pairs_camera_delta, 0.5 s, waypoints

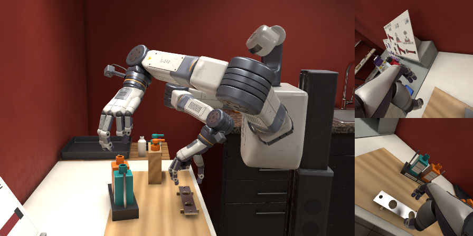R 34 207 1098, -2 98 21, -100 0 -8, 60, tips 15 9 125, 24 84 125, 6 84 125, -10 41 66, -21 39 59. L -152 60 830, -1 98 20, 45 -17 88, 52, tips 15 -13 124, 24 -81 126, 7 -80 125, -10 -40 66, -21 -39 60. Base. Camera 1317, 2 -98 -20

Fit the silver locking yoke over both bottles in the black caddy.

R: position x=+0 y=+42 z=+8 rotation rx=-0.6 ry=-0.8 rz=-0.2 grip=+1 thumb thumb_x=+0 thumb_y=+0 thumb_z=+0 index index_x=+0 index_y=+0 index_z=+0 middle middle_x=+0 middle_y=+0 middle_z=+0 ring ring_x=+0 ring_y=+0 ring_z=+0 little little_x=+0 little_y=+0 little_z=+0 | L: position x=+0 y=-1 z=+1 grip=-1 thumb thumb_x=+0 thumb_y=+0 thumb_z=+0 index index_x=+0 index_y=-1 index_z=+0 middle middle_x=+0 middle_y=+0 middle_z=+0 ring ring_x=+0 ring_y=+0 ring_z=+0 little little_x=+0 little_y=+0 little_z=+0 | base forward=+0 left=+0 turn_left=+0.0
